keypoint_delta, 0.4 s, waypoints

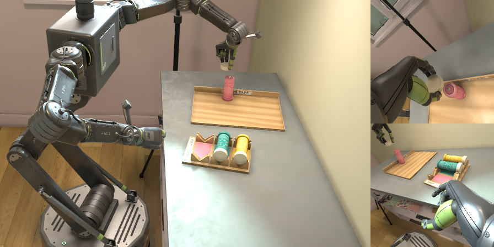R -73 986 1361, -9 70 71, 99 0 13, 43, tips 15 7 125, 15 86 125, 6 44 74, -10 40 66, -22 39 60. L 236 902 1822, 0 100 0, 30 0 -95, 43, tips 15 -18 124, 24 -75 125, 6 -78 125, -10 -42 56, -22 -42 51. Base. Camera 1081, 3 56 83, 100 -5 0

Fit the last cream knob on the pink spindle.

R500500500t500499500m500500500r500500500l500500500 L500515500496500515503500486t500472493i499512498m500516496r500500500l500500500 B500500500
